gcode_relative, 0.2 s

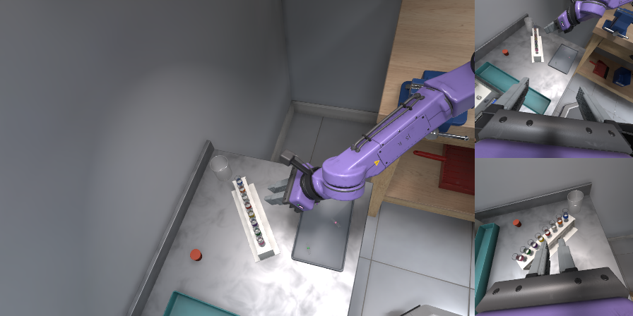R 618 -229 139, 74 6 -67, 3 -100 -6, 20. L 435 71 261, 30 -68 -67, -92 -38 -2, 94. Camera 440 69 884, 34 -42 -84, -92 -34 -20

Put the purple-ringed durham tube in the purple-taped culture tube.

T1 G91 G1 X-25.8 Y-20.1 Z-15.5 A-0.5 B14.5 C-2.1 S20.0
